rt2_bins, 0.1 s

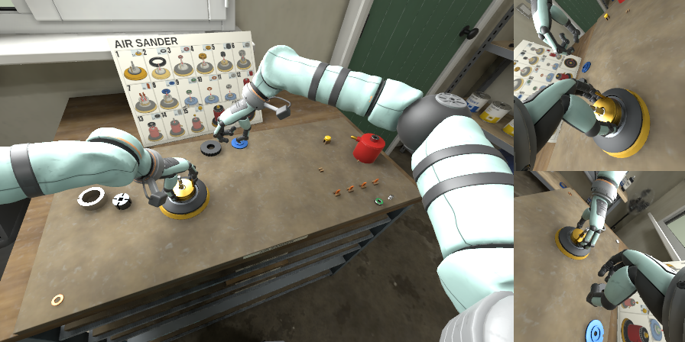R 597 -149 120, 0 0 -100, 17 98 0, 9, tips 14 25 91, 15 55 92, 5 37 62. L 535 -8 59, 1 0 -100, -64 76 -1, 46, tips 13 -9 105, 20 -67 105, 5 -68 104. Base. Head -21 36. Camera 191 -32 479, 61 -29 -74, -35 -93 8

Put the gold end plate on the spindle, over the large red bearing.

0 128 128 128 128 128 128 228 128 128 128 128 128 128 128 128 128 128 128 126 128 128 128 157 128 128 128 128 128 128 128 128 128 128 128 128 128 128
